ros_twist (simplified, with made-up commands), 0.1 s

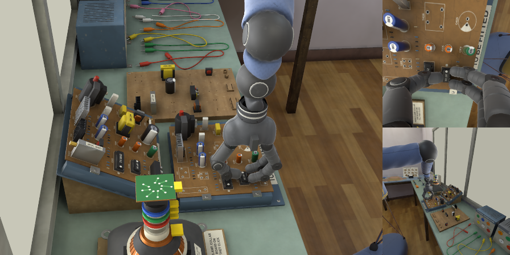R 612 149 804, 0 0 -100, -96 -28 0, 12, tips 0 -18 158, 15 17 160, -15 16 160. Base. Camera 624 946 1591, 11 -76 -64, -99 -16 3

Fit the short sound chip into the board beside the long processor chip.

twist: {linear: {x: -0.004, y: 0.000, z: 0.021}, angular: {x: 0.00, y: 0.00, z: 0.00}}
gripper: {position: 0.015}
thumb: {thumb_x: 0.000, thumb_y: 0.000, thumb_z: 0.000}
index: {index_x: 0.000, index_y: 0.000, index_z: 0.000}
middle: {middle_x: 0.000, middle_y: 0.000, middle_z: 0.000}
cmd_vel: {linear: {x: 0.000, y: 0.000}, angular: {z: 0.00}}
